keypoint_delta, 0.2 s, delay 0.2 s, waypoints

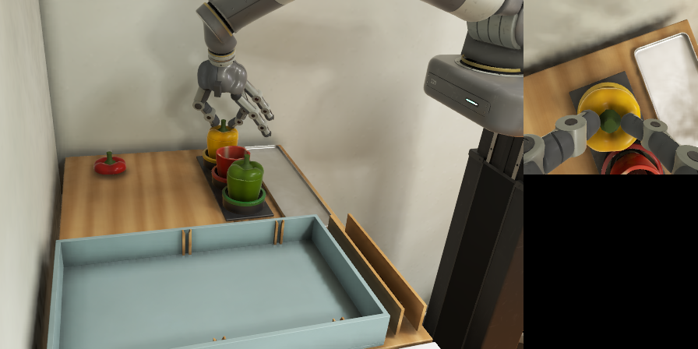R -61 468 1209, 4 94 34, 99 0 -11, 20, tips 0 -23 176, 30 109 168, 0 20 178, -30 109 168. Camera 596, 3 45 89, 100 -7 0

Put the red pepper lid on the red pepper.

R480475496495500501504500500t500500500i500514490m500501500r500515490
